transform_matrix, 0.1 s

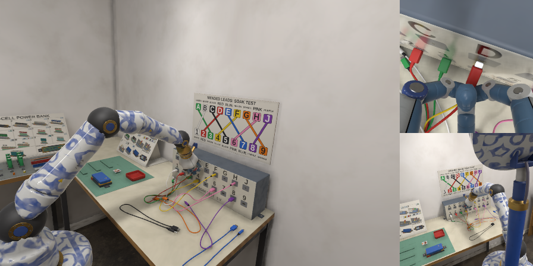R 717 11 109, 51 19 -84, -10 -96 -27, 9, tips 0 -6 133, 3 9 133, 19 -11 104. Base. Camera 30 -677 561, 70 67 -24, 70 -71 6
matrix: 0.856 -0.098 0.507 0.717 -0.221 -0.957 0.188 0.011 0.467 -0.273 -0.841 0.109; gripper: 0.009; thumb: 0.000 -0.006 0.133; index: 0.003 0.009 0.133; middle: 0.019 -0.011 0.104
base: 0.000 0.000 0.000

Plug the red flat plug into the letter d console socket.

matrix: 0.856 -0.099 0.508 0.721 -0.222 -0.957 0.187 0.010 0.467 -0.273 -0.841 0.111; gripper: 0.000; thumb: 0.000 0.002 0.127; index: -0.002 0.000 0.127
